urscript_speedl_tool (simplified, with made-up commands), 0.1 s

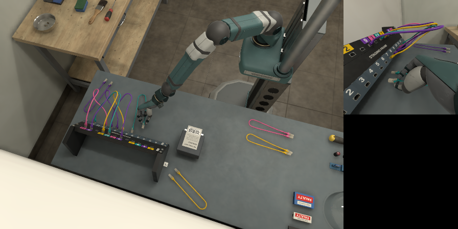R -214 1192 445, -15 71 -69, -96 6 27, 1, tips 13 35 124, 16 58 125, 6 45 63. Base. Camera 2090, -5 93 38, 100 5 0

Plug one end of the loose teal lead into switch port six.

speedl(in_tool([-0.048, -0.102, 0.029, -0.05, 0.25, -0.13]), a=5)
rq_move(255)
set_thumb([-0.003, 0.011, -0.009])
set_index([0.000, -0.012, -0.010])
set_middle([0.000, 0.000, 0.000])
set_base([0.000, 0.000, 0.00])
